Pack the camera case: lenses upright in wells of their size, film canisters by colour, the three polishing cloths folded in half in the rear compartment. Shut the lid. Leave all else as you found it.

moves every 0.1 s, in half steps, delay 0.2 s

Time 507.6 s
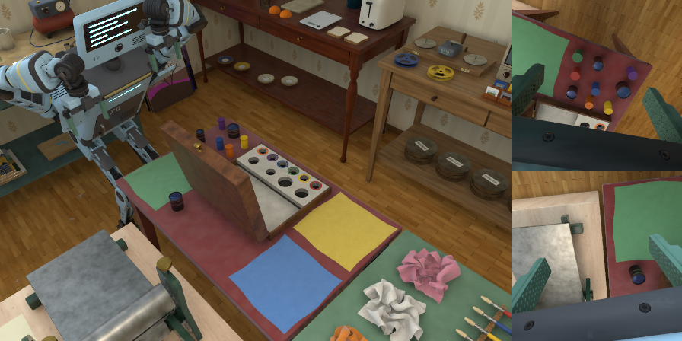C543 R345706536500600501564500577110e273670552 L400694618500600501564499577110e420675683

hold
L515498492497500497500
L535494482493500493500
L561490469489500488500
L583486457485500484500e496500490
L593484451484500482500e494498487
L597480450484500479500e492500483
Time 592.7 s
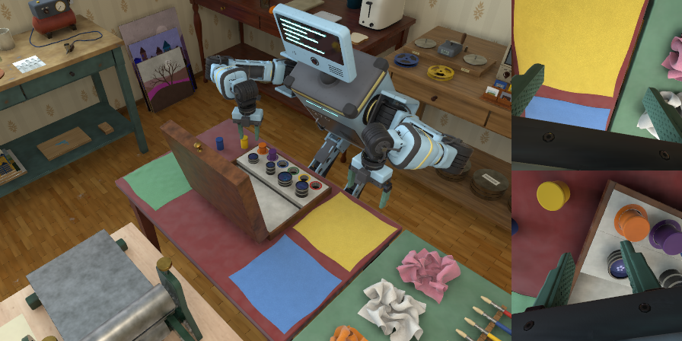C543 R475757581501600500598499478052e443716651 L569734474500600500565500424110e636713494

R411504545500508500500
R414510543500508503500
R435516532
R455516522
R480510510
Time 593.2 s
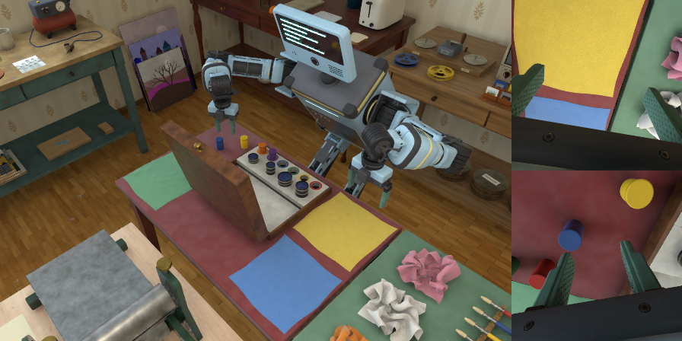C543 R451758593500600500595500470052e442719668 L569734474500600500565500424110e636713494

hold
R500500500500500500500
hold
R500502500
R500510500
R500522497
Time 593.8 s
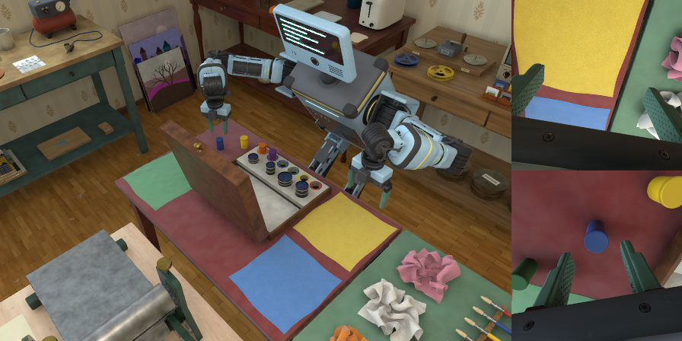C543 R445761596500600500595500470052e442721672 L569734474500600500565500424110e636713494

R500534497
R499544499
R499548499
R499546499e500510503
R500536500e500508503
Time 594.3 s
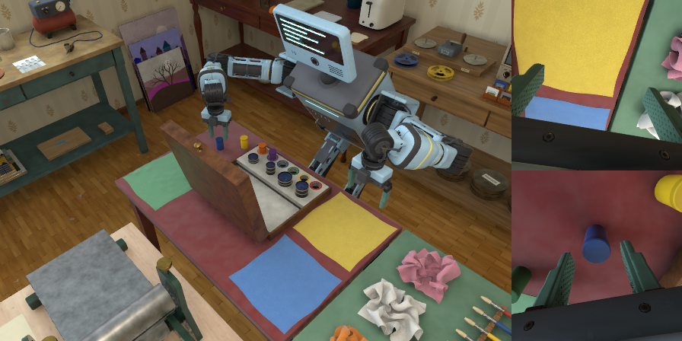C543 R445769595500600500595500470052e441724672 L569734474500600500565500424110e636713494

R500524500
R500514500
hold
hold
R500500500500500500496
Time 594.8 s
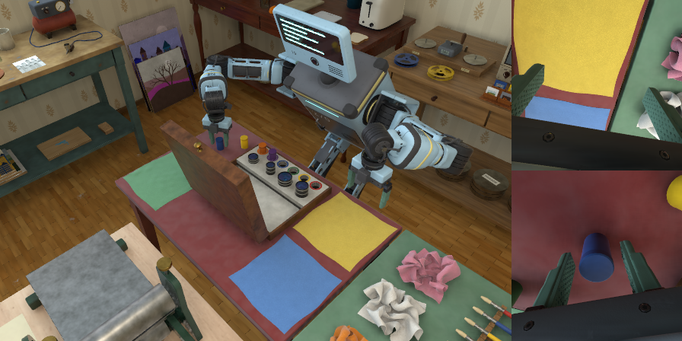C543 R445776595500600500595500470052e441727673 L569734474500600500565500424110e636713494

hold
R500500500500500500496
R500500500500500500496
hold
R500500500500500500496
hold
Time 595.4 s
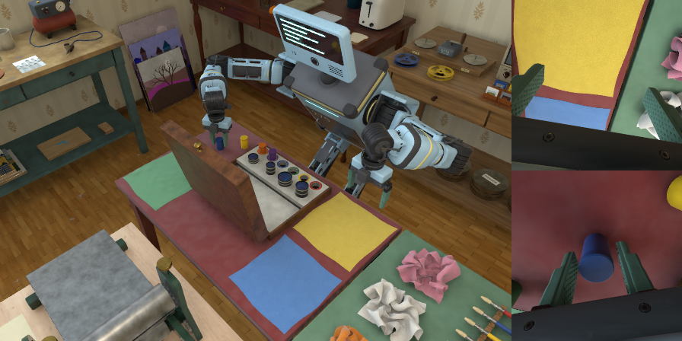C543 R445776595500600500595500470044e441727673 L569734474500600500565500424110e636713494

R500500500500500500496
hold
R500500500500500500496
hold
R500500500500500500496
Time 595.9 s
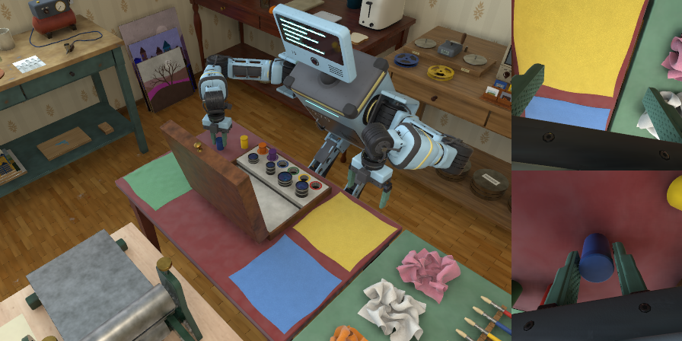C543 R445776595500600500595500470036e441727673 L569734474500600500565500424110e636713494

hold
R500500500500500500496
hold
R500500500500500500505
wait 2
R500476500
R500450500
R501424499
R504410499
R520422490500498500500e504462478
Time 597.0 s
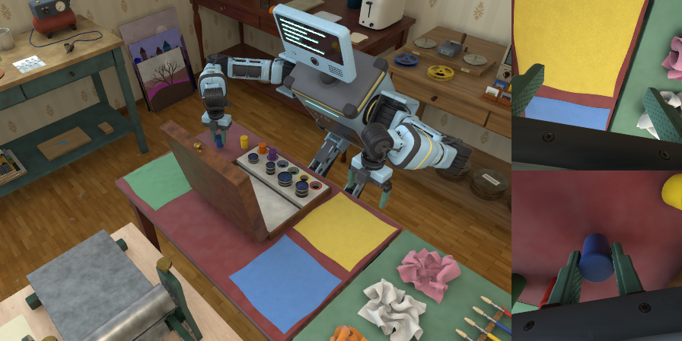C543 R445771595500600500595500470031e441725673 L569734474500600500565500424110e636713494

R539444478e503466468
R561470463501496499500e502474455
R577492454501494499500
R586500449500492500500
R589500449500492500500
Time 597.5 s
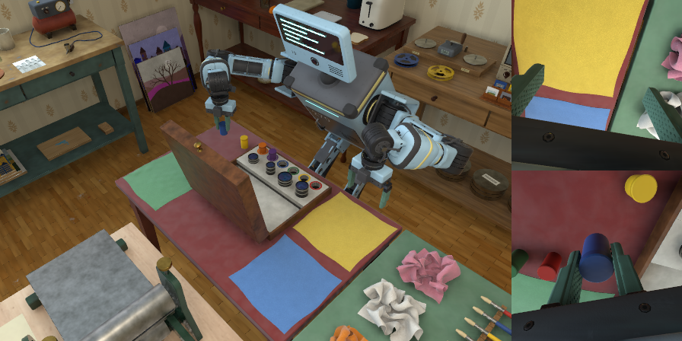C543 R453754591500600500596500472031e442717665 L569734474500600500565500424110e636713494

R586500449500494500500
R586500449499494499500e516484429
R588500448499492499500e521482427
R586500449500492500500e526484422
R586500449500494500500e532488419
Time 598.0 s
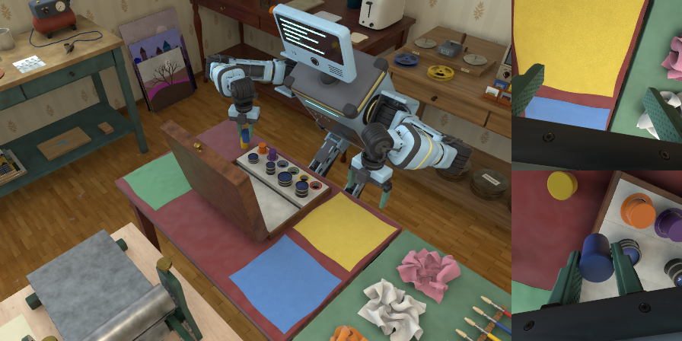C543 R477754577500600500598500478031e445713646 L569734474500600500565500424110e636713494

R586502449501494499500e538488420
R587500450499494499500e542486424
R583504452499494499500
R561528463
R538550476500496500500
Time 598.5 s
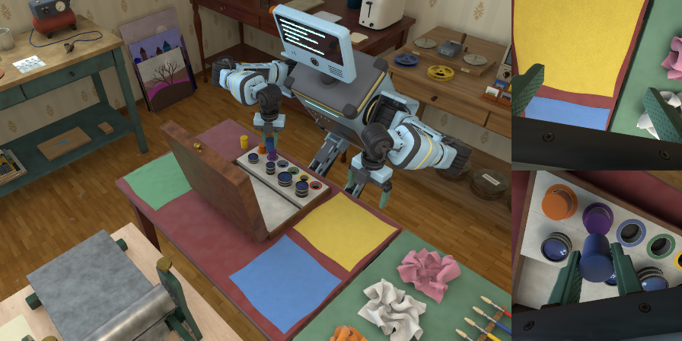C543 R500754563500600500599500484031e454709624 L569734474500600500565500424110e636713494

R518554490
R506546497
R500528500
hold
hold
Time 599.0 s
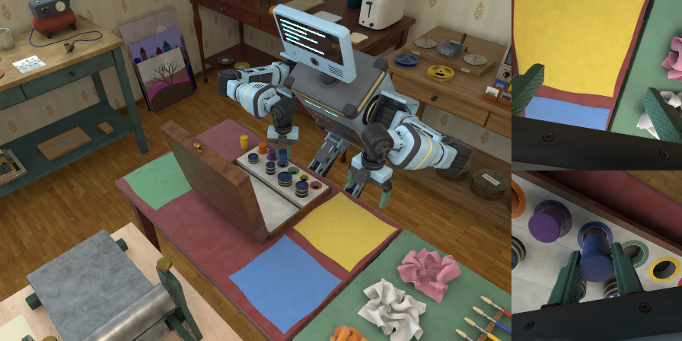C543 R510765557500600500599500487031e459714614 L569734474500600500565500424110e636713494

hold
R499500501
R497502503
R498506504
R499510501
R500510500
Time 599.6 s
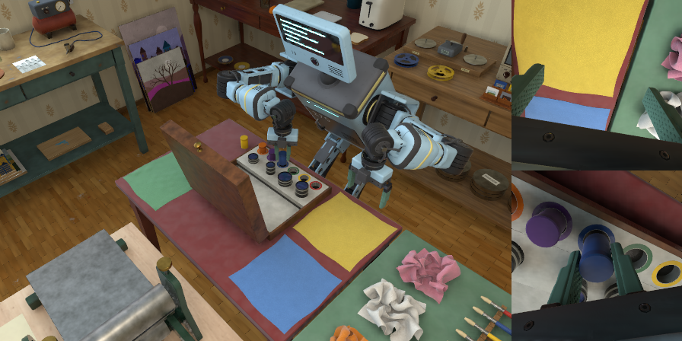C543 R510766557500600500599500487031e458715615 L569734474500600500565500424110e636713494

R500510500
R500512500
R500512500
R500510500
R500510500
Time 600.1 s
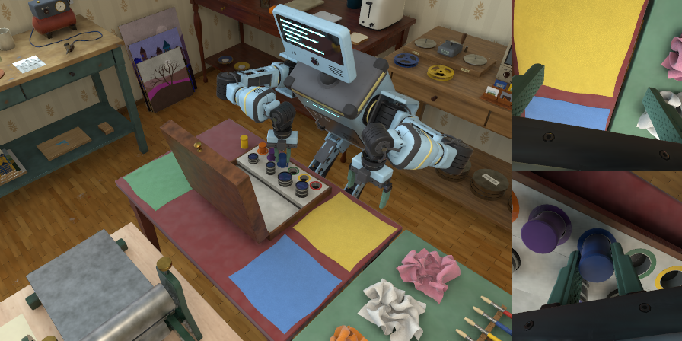C543 R510769558500600500599500487031e458717615 L569734474500600500565500424110e636713494

R500512500e500500500
R500512500e500500500
R500510500e499502501
R500500500
hold
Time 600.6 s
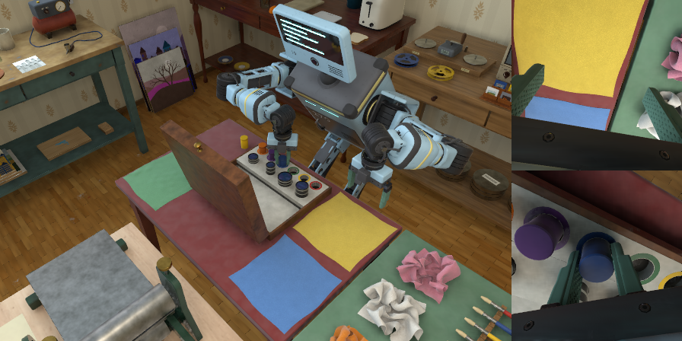C543 R510772558500600500599500487031e457718615 L569734474500600500565500424110e636713494

hold
hold
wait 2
R500500500500500500512
hold
hold
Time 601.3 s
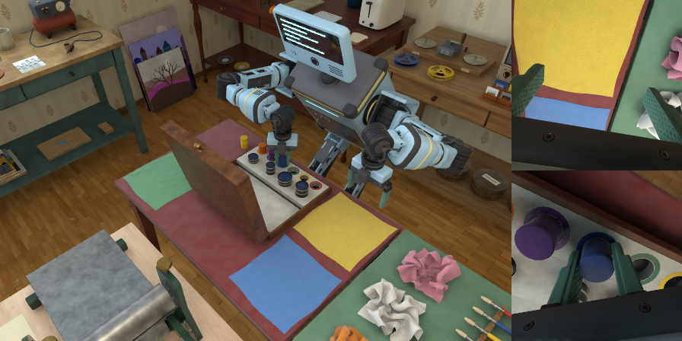C543 R510772558500600500599500487032e457718615 L569734474500600500565500424110e636713494

hold
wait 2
R500476500
R499450501500500500509
R488436505
R473436511500502500500
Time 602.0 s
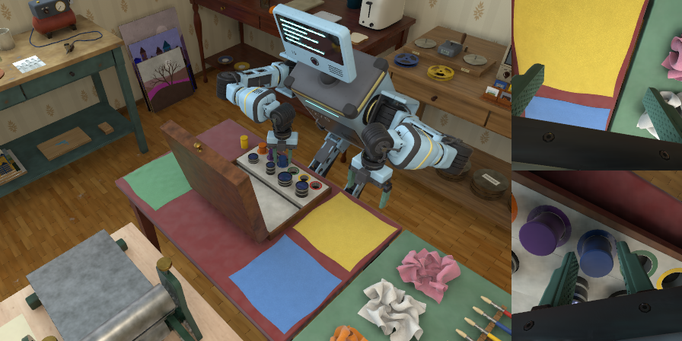C543 R510768557500600500599500487043e458717615 L569734474500600500565500424110e636713494

R445458523500506500500
R421486532500506500500
R408498535500506500500e460506572
R405500538500508500500e464506573
R406500539500508500500e470508571
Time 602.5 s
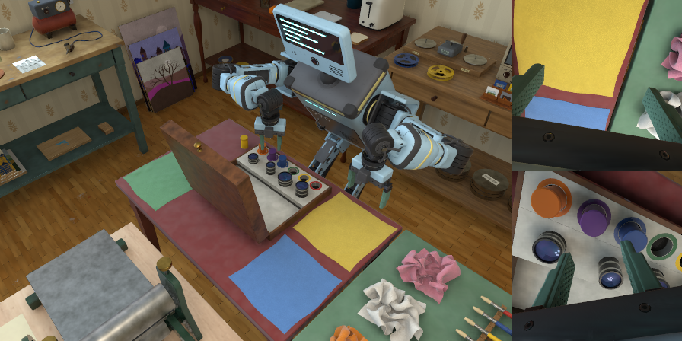C543 R499757562500600500599500484052e453712624 L569734474500600500565500424110e636713494

R405502538500506500500
R405500538500506500500
R406500536500508500500
R405500538501508501500
R408500538501508501500e490506555
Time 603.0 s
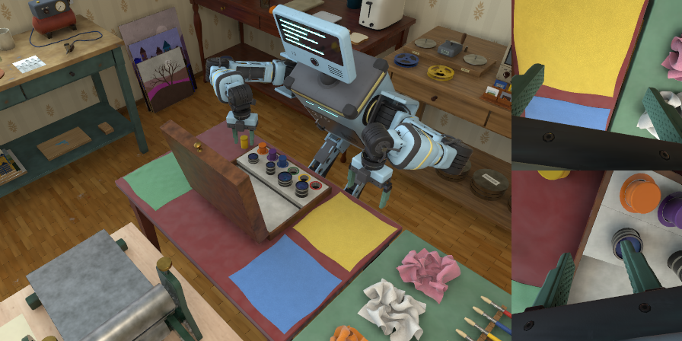C543 R470757573501600500597499477052e445715644 L569734474500600500565500424110e636714494

R406500536500508500500e493504549
R406500536500506500500e495506545
R408502538500506500500e496508544
R408500538499508501500
R405500538500508503500
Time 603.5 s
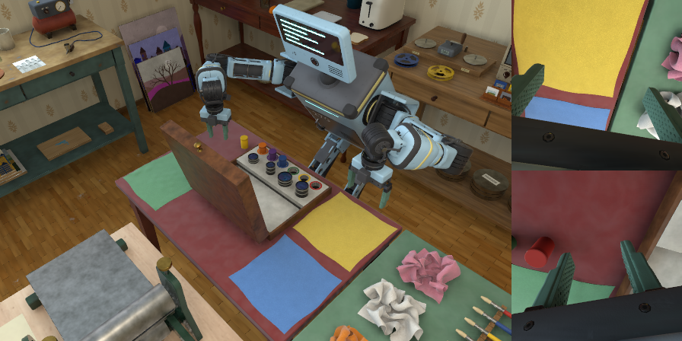C543 R444758584501600500595499470052e442718659 L569734474500600500565500424110e636713494

R405500538501508501500
R408504535500506500500
R410510535500504500500
R431516528e498504504
R452516519500502503500e500500506
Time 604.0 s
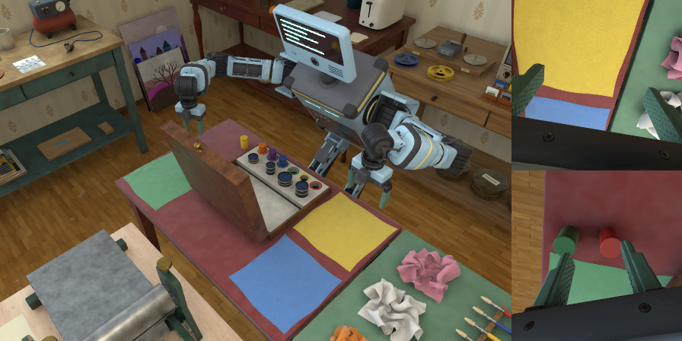C543 R418758594501600500593499464052e441720666 L569734474500600500565500424110e636713494

R477508507
hold
hold
hold
R500512497
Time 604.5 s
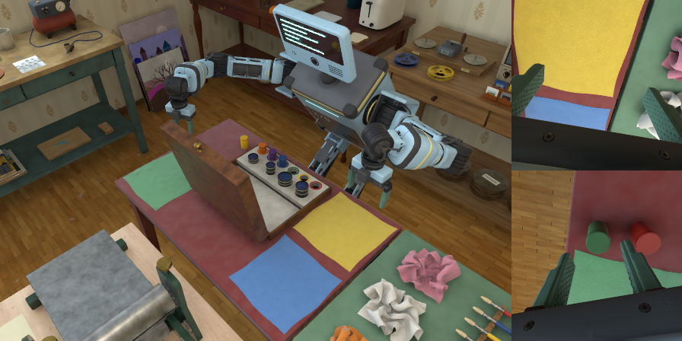C543 R410761597500600500593500463052e441721667 L569734474500600500565500424110e636713494

R500524497
R499536496
R499544496
R502548496
R500544497
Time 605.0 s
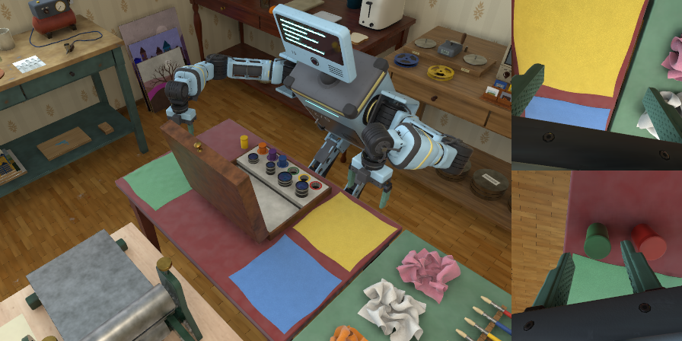C543 R410767596500600500593500463052e441723667 L569734474500600500565500424110e636713494

R499536499
R499526501
hold
R500502500
R501500499500500500496
